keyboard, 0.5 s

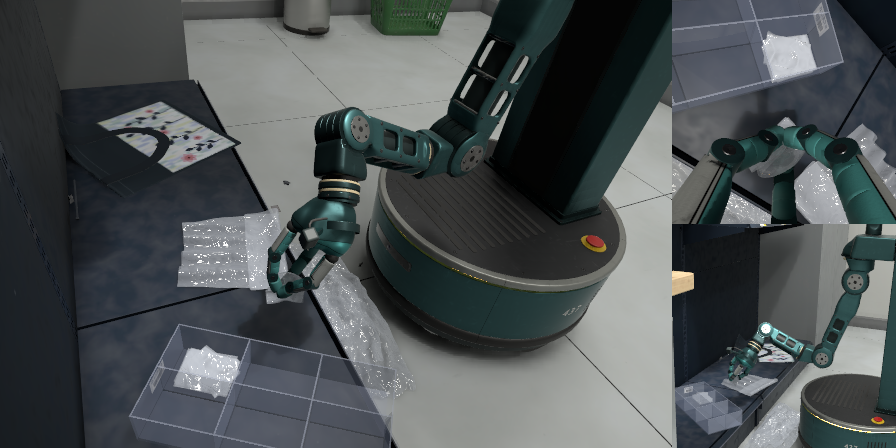R -25 526 474, -48 84 -27, -58 -7 81, 0, tips 0 -7 155, 5 3 153, -11 6 154. Camera 815, 7 64 76, 99 -11 0

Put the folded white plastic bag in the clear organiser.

> d2 r17 s32 k3 e11 l9 z52
